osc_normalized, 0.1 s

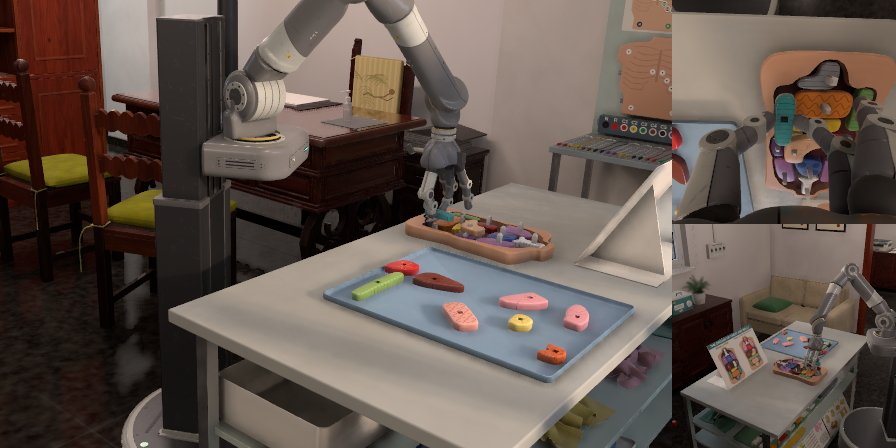R 511 96 901, 0 0 -100, 51 86 0, 22, tips 0 -23 176, 30 98 175, 0 22 178, -30 95 176. Base. Camera 596 -1759 1450, -17 93 -31, 98 19 4

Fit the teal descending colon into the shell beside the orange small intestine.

[-0.003, -0.001, -0.017, 0.000, 0.001, 0.005, 0.91, 0.000, 0.000, 0.000, 0.000, 0.000, 0.000, 0.000, 0.000, 0.000, 0.000, 0.000, 0.000, 0.000, 0.000, 0.000]
